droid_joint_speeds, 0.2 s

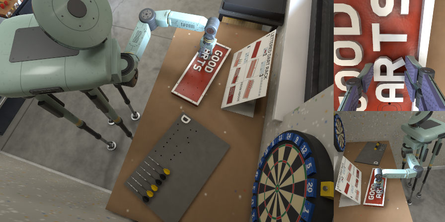R joints -70 97 84 96 82 95 101, 715 192 46, 0 0 -100, -79 61 0, 49. Torso joints 606. Base. Camera 406 -584 1096, 2 37 -93, 99 -11 -3

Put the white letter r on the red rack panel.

[0.00, -0.01, 0.02, 0.02, 0.02, -0.02, -0.01, 0.51, 0.000, 0.000, 0.000, 0.00]
